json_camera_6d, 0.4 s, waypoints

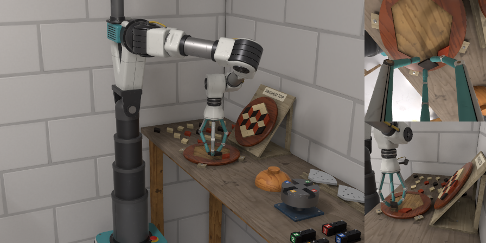R 129 125 2069, 0 95 30, 82 18 -55, 33, tips 0 -23 200, 20 11 200, -20 11 199. Base. Camera 1596, 0 -95 -30
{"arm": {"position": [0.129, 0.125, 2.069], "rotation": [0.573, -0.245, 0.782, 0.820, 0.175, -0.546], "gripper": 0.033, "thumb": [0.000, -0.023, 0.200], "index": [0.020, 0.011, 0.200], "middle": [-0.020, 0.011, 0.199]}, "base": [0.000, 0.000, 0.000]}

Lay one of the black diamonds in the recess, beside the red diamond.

{"arm": {"position": [0.129, 0.138, 2.075], "rotation": [0.559, -0.255, 0.789, 0.829, 0.177, -0.530], "gripper": 0.018, "thumb": [0.000, -0.023, 0.200], "index": [0.014, 0.011, 0.198], "middle": [-0.014, 0.011, 0.198]}, "base": [0.000, 0.000, 0.000]}
